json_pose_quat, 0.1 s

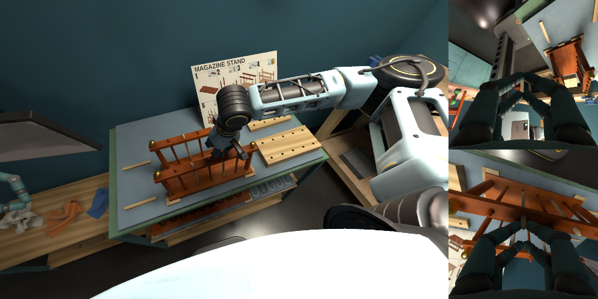R 415 -91 1021, 24 8 -97, -33 94 0, 4, tips 19 -10 131, 19 11 131, -19 6 130, -19 -6 130. L 347 383 1103, -30 -53 -79, 87 -50 0, 0, tips 19 8 130, 19 -5 130, -19 -7 131, -19 6 131. Base. Head -16 57. Camera 121 -18 1472, 53 -15 -84, -28 -96 0
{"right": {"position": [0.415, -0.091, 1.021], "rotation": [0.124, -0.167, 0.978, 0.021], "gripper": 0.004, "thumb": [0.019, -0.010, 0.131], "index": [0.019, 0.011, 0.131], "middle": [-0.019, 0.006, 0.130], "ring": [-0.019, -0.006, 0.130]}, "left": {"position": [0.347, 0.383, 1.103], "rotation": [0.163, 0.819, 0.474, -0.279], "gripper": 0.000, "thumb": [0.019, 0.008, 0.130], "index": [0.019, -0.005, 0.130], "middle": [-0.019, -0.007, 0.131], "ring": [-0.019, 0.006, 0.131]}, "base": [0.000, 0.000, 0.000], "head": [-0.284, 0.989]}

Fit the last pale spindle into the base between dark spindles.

{"right": {"position": [0.415, -0.091, 1.014], "rotation": [0.125, -0.167, 0.978, 0.021], "gripper": 0.000, "thumb": [0.019, -0.003, 0.128], "index": [0.019, 0.000, 0.127], "middle": [-0.019, -0.002, 0.127], "ring": [-0.019, 0.002, 0.127]}, "left": {"thumb": [0.019, 0.006, 0.129], "index": [0.019, -0.001, 0.129], "middle": [-0.019, -0.003, 0.129], "ring": [-0.019, 0.002, 0.129]}}
